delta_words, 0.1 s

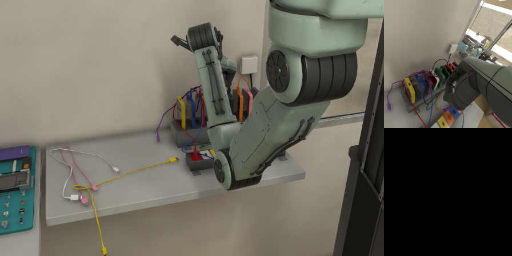R 55 544 1265, -17 96 21, 66 -5 75, 0, tips 21 50 129, 25 62 130, 8 54 76, -14 52 67. Camera 1612, 0 47 88, 100 1 0

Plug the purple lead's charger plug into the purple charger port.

R left 9 up 45 away 8 tipaway 3 ccw 2t507529477i507473476m500500500r500500500
